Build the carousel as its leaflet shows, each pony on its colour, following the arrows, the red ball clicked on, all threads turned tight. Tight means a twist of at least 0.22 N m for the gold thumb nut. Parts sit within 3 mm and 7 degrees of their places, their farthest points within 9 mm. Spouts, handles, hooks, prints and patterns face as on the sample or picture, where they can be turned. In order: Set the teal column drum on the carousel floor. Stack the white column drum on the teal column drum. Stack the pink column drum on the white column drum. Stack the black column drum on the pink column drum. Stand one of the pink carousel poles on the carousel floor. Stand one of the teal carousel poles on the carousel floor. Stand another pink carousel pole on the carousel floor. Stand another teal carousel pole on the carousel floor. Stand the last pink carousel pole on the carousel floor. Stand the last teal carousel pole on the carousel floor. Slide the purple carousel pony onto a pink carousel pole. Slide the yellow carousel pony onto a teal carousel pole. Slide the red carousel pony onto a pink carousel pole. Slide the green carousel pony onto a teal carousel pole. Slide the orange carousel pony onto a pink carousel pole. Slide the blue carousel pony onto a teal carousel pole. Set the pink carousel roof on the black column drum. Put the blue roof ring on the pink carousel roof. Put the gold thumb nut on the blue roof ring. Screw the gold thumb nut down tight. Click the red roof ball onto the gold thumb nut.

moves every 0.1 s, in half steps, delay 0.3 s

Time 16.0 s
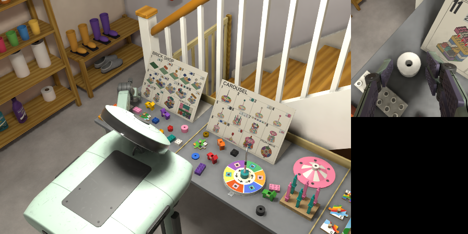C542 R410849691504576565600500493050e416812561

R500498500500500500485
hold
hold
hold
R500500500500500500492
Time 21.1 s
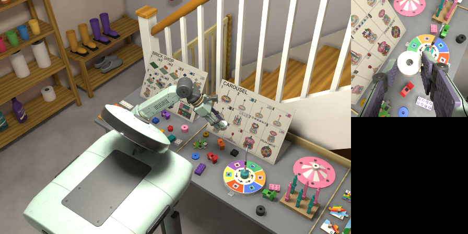C542 R533785556563577485477500403038e425792566

R523514473
R506512491498500498500
R502504500
hold
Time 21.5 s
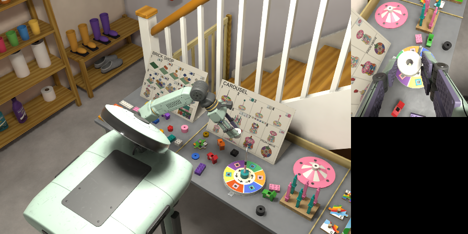C542 R545785543561577480468500405038e433788568

hold
R509500492502500500500
R521502482
R536506466
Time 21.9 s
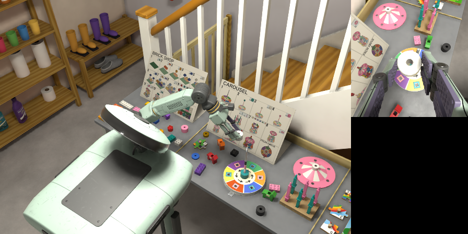C542 R545786543561576479468500405038e434789569

R545510458
R536516464
R520522480502500500500
R509526492
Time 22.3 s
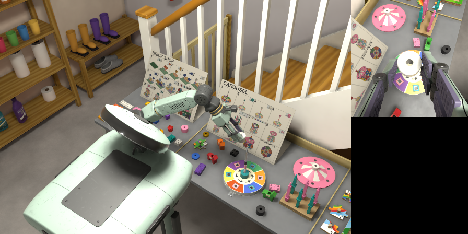C542 R552787537561577479468500405038e439786570

R504528497
R500534500
R498540500
R498554502
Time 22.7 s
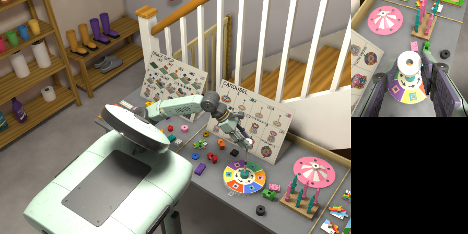C542 R555791534561577480468501405038e440787570

R500568502
R500576500
R500578500
R500578500
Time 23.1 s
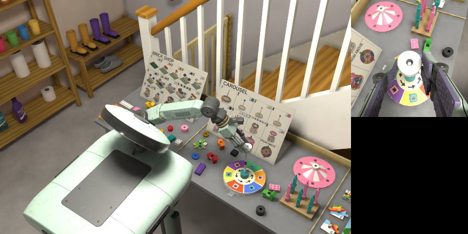C542 R555803534561577480468501405039e438793571

R500576500
R500576500e492548500
R500574500
R500568500
